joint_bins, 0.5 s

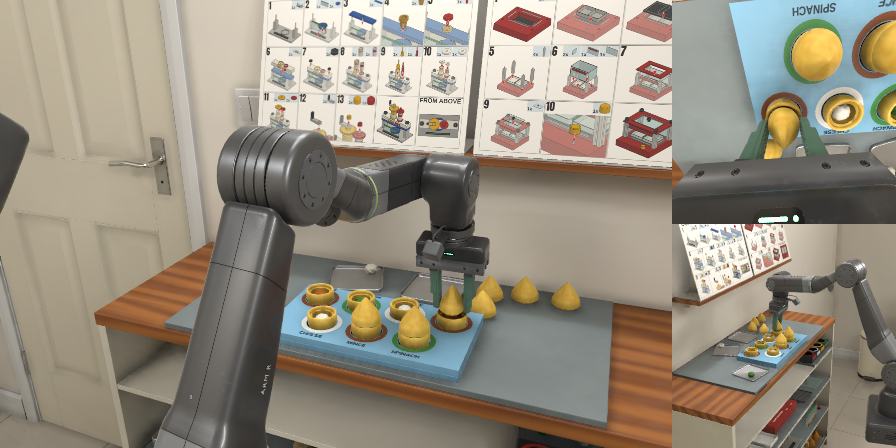R joints 19 39 57 1 77 -7, 618 -255 894, 10 -2 -99, 21 98 0, 41. Torso joints 266. Base. Camera -307 -278 1385, 91 22 -35, 22 -98 -4

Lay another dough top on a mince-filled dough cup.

128 127 129 128 126 128 139 128 128 128 128
